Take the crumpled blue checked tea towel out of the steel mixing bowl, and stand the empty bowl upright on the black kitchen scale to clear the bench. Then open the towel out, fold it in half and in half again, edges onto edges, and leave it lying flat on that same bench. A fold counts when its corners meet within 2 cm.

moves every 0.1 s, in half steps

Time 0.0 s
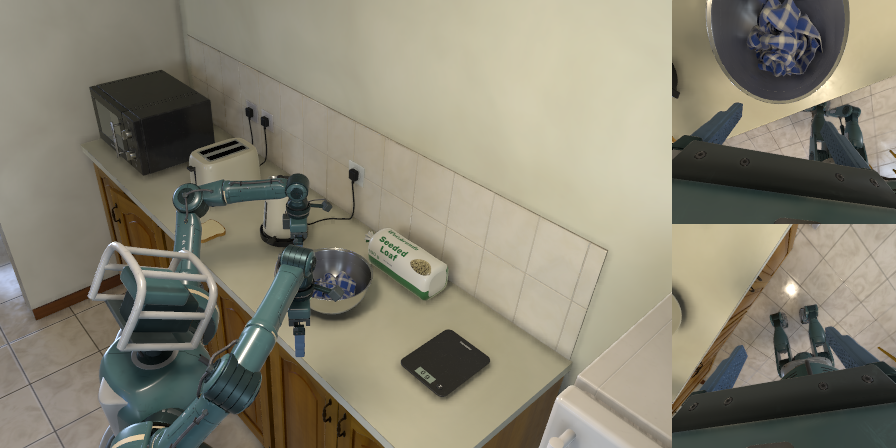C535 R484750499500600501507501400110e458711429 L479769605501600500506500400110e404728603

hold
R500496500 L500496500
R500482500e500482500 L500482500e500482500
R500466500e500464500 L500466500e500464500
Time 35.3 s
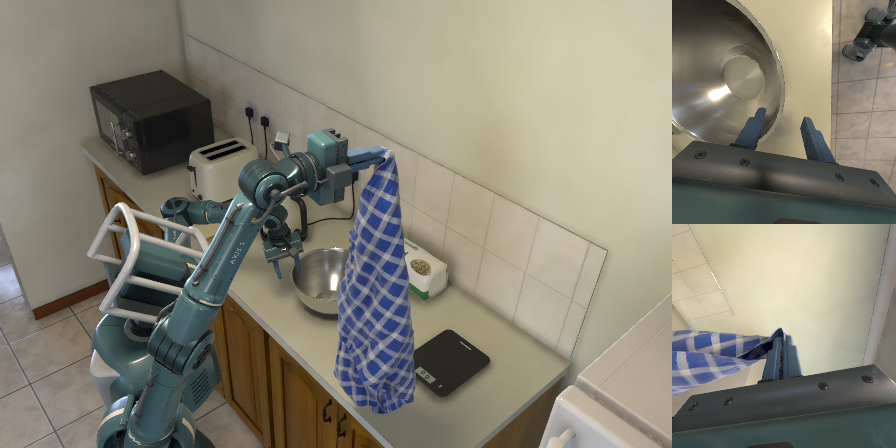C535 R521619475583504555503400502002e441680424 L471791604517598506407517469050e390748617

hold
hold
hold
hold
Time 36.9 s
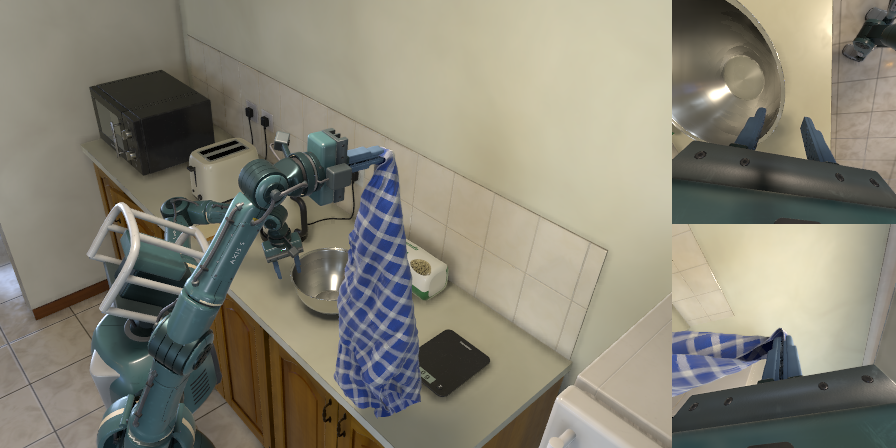C535 R521619475583504555503400502002e441680424 L471791604517598506407517469050e390748617

hold
hold
hold
hold
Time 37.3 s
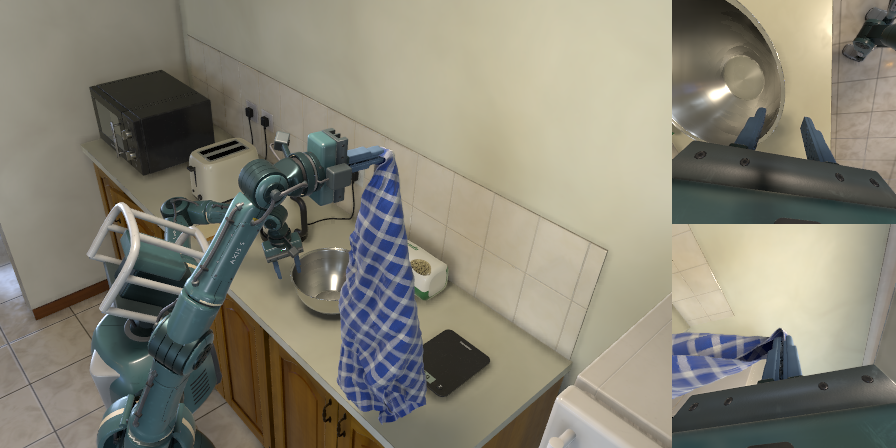C535 R521619475583504555503400502002e441680424 L471791604517598506407517469050e390748617

hold
hold
hold
hold
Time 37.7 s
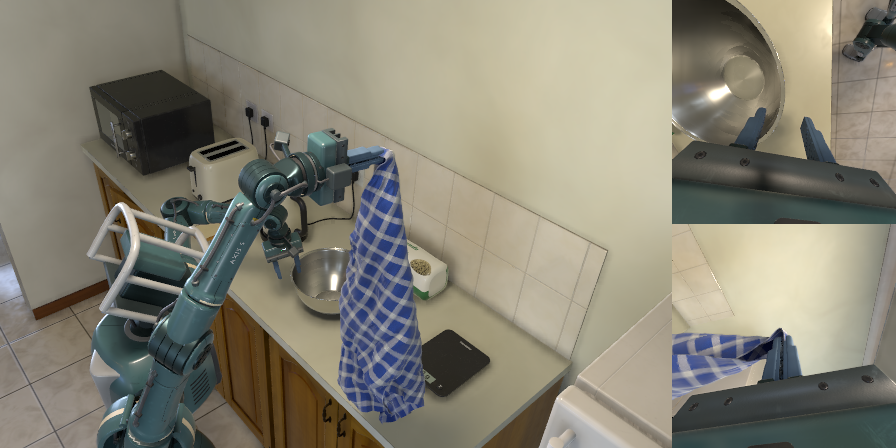C535 R521619475583504555503400502002e441680424 L471791604517598506407517469050e390748617

hold
L502520501
L506540501
L510554503
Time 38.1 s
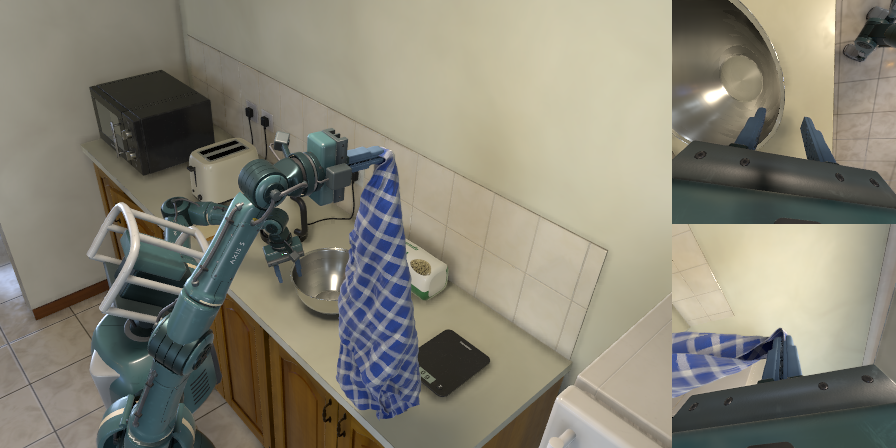C535 R521619475583504555503400502002e441680424 L472796604516598506407517469050e390748617

L512558503
L509554504
L507544503
L504524502
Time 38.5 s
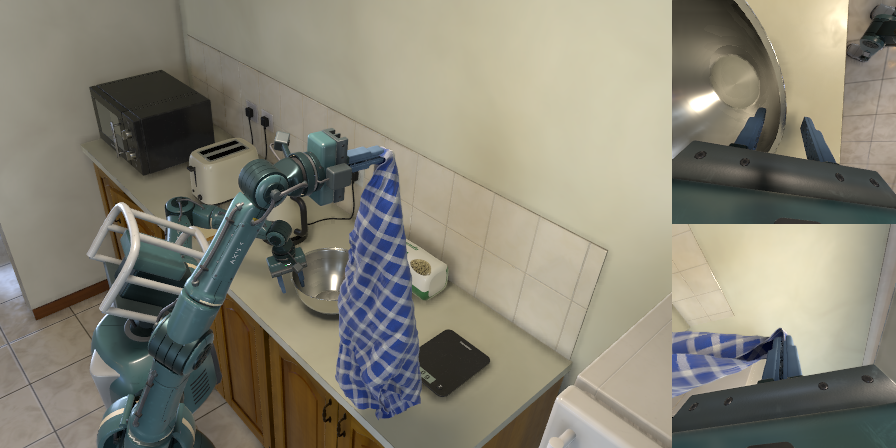C535 R521619475583504555503400502002e441680424 L474807605516598506407517469050e392748618

L500508500
hold
hold
hold
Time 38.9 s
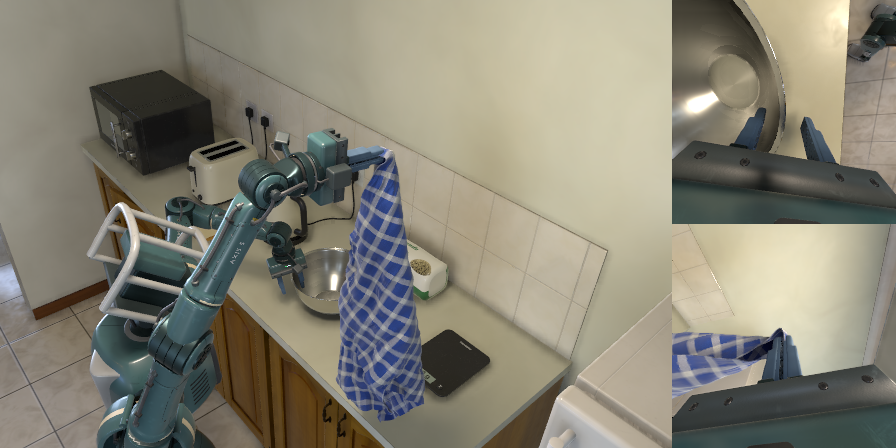C535 R521619475583504555503400502002e441680424 L474807605516598506407517469050e392748618

L500500500500500500460
L500500500500500500460
L500500500500500500460
L500500500500500500460
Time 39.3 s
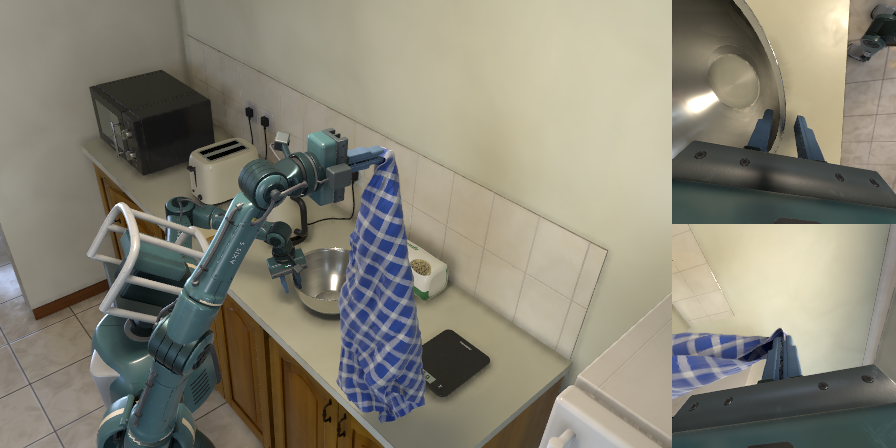C535 R521619475583504555503400502002e441680424 L474807605516598506407517469026e392748618

hold
hold
hold
hold
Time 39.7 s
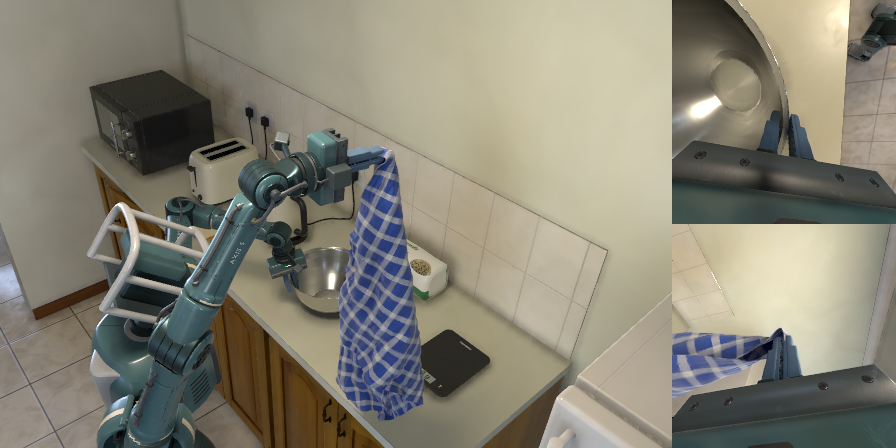C535 R521619475583504555503400502002e441680424 L474807605516598506407518469013e392748618

hold
hold
hold
hold
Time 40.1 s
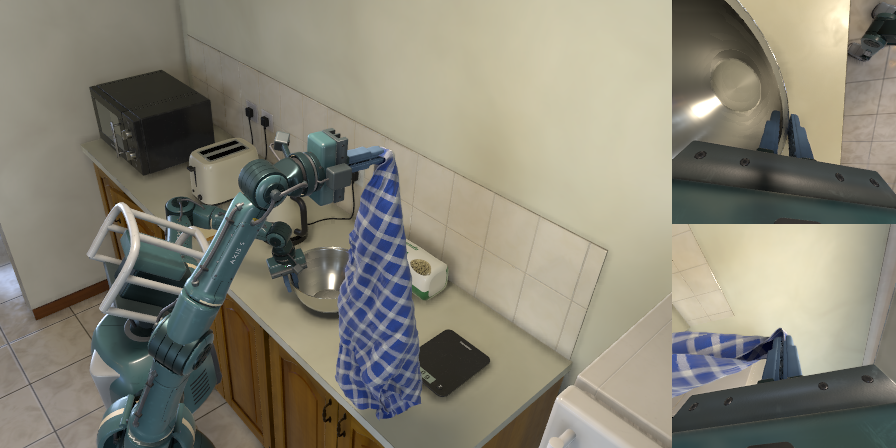C535 R521619475583504555503400502002e441680424 L474807605516598506407518469013e392748618

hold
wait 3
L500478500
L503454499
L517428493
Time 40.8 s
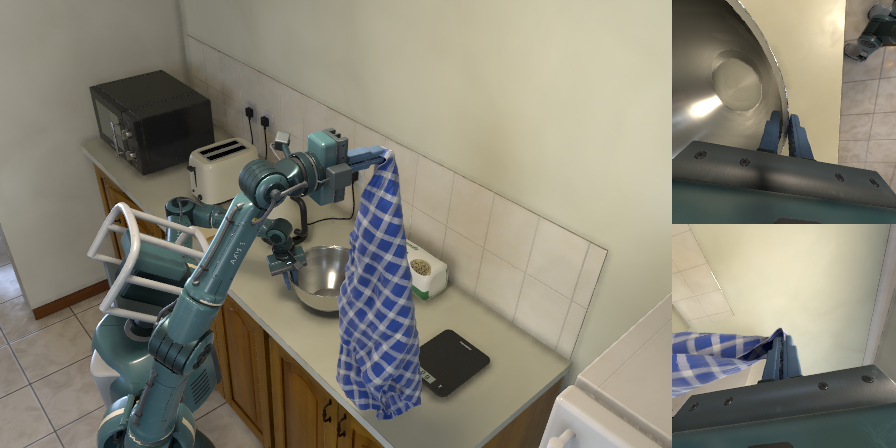C535 R521619475583504555503400502002e441680424 L474803605515599505406516469013e392748618

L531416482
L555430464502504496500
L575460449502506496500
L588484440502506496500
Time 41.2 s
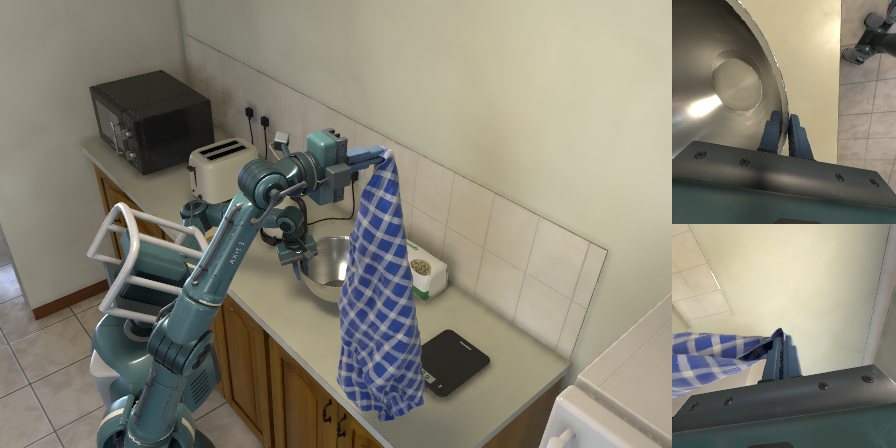C535 R521619475583504555503400502002e441680424 L484790598515599505406516470013e406752619

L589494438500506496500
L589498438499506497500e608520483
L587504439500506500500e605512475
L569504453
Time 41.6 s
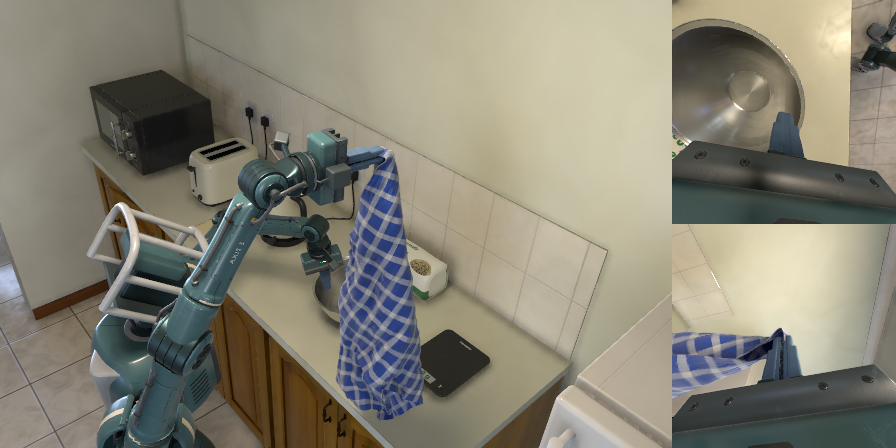C535 R521619475583504555503400502002e441680424 L502789586516599504405517474000e429756616

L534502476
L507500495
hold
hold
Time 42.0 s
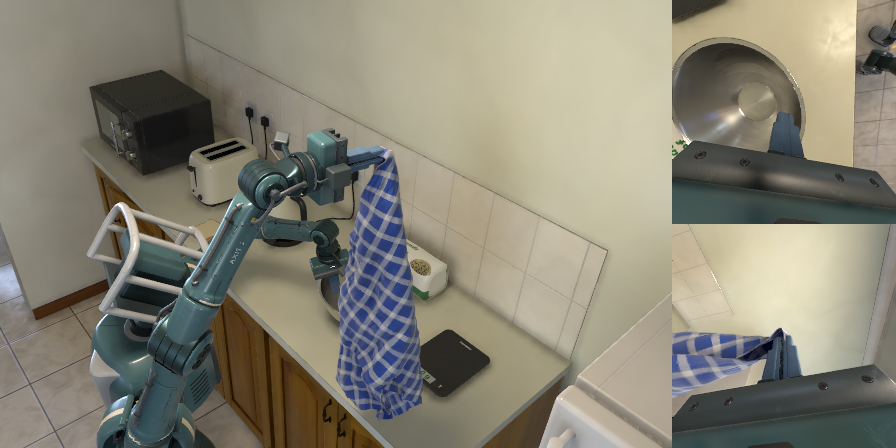C535 R521619475583504555503400502002e441680424 L507789582517598505405517475000e434757614

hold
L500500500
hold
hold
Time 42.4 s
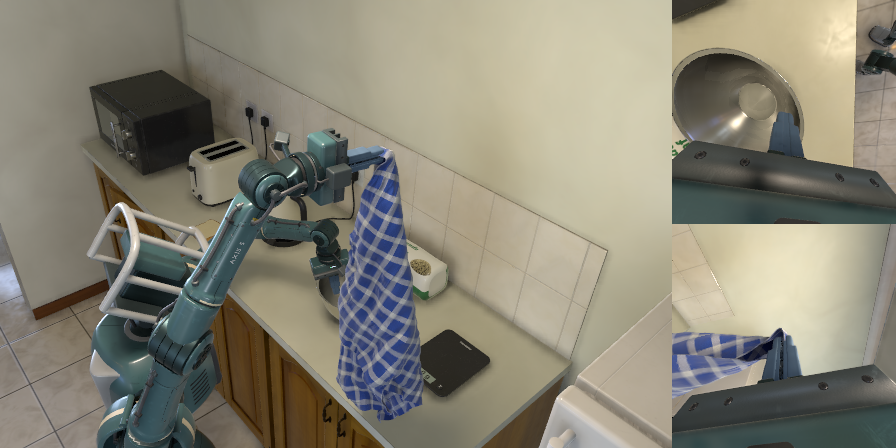C535 R521619475583504555503400502002e441680424 L507789582517598505405517475000e434757614

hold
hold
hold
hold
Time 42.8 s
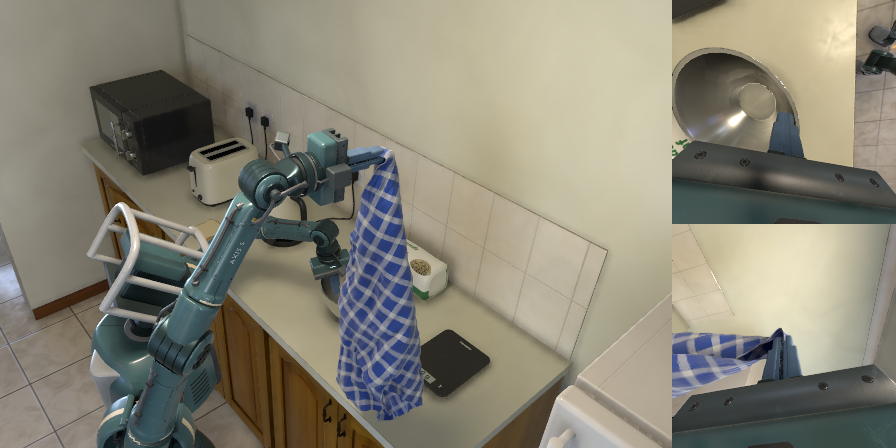C535 R521619475583504555503400502002e441680424 L507789582517598505405517475000e434757614

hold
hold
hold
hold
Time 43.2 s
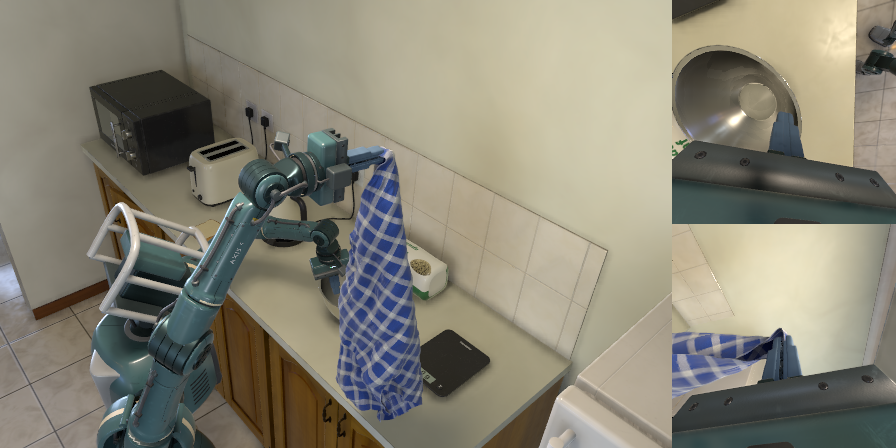C535 R521619475583504555503400502002e441680424 L507789582517598505405517475000e434757614

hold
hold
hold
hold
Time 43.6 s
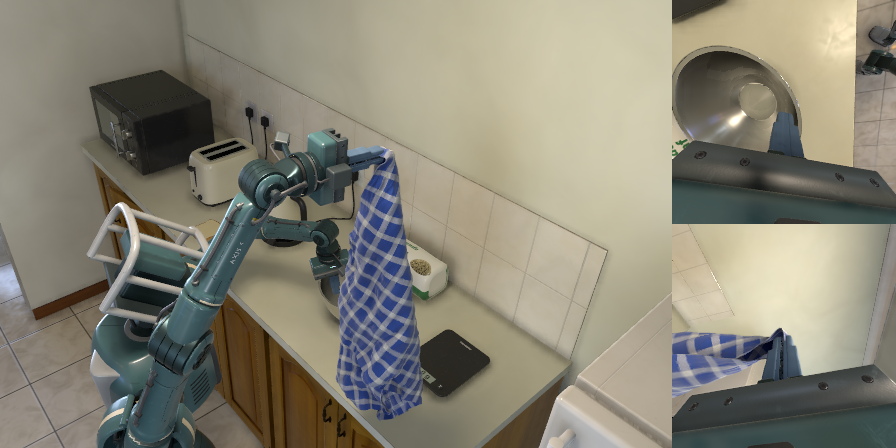C535 R521619475583504555503400502002e441680424 L507789582517598505405517475000e434757614

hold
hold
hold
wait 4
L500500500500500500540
